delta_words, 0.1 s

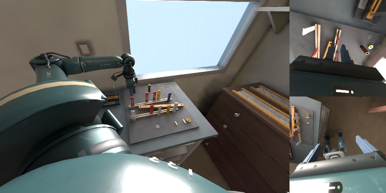R 363 76 56, 0 100 0, 68 0 -73, 110. L -88 401 483, 0 100 0, -23 0 97, 20. Base. Head 47 42. Camera 548, 0 67 74, 100 0 0

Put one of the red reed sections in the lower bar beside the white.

L down 6 tipaway 0 B500500500
